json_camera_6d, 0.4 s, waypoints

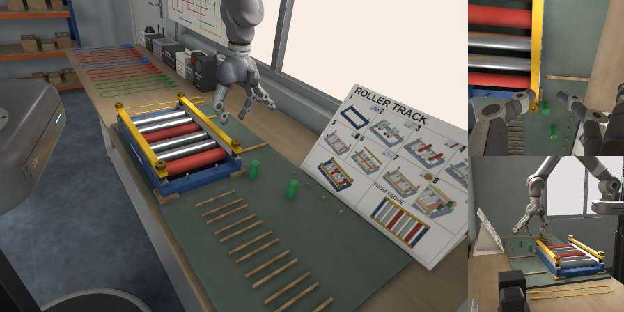R -1 -121 823, -8 81 59, 82 -29 50, 38, tips 0 -32 176, 30 125 157, 0 30 178, -30 125 157. Base. Camera 1363, 8 -81 -58
{"arm": {"position": [-0.001, -0.121, 0.823], "rotation": [-0.572, -0.517, 0.637, 0.817, -0.287, 0.500], "gripper": 0.038, "thumb": [0.000, -0.032, 0.176], "index": [0.030, 0.125, 0.157], "middle": [0.000, 0.030, 0.178], "ring": [-0.030, 0.125, 0.157]}, "base": [0.000, 0.000, 0.000]}

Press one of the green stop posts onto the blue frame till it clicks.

{"arm": {"position": [0.057, -0.054, 0.773], "rotation": [-0.571, -0.513, 0.641, 0.818, -0.285, 0.500], "gripper": 0.039, "thumb": [0.000, -0.031, 0.176], "index": [0.030, 0.125, 0.157], "middle": [0.000, 0.029, 0.178], "ring": [-0.030, 0.124, 0.157]}, "base": [0.000, 0.000, 0.001]}
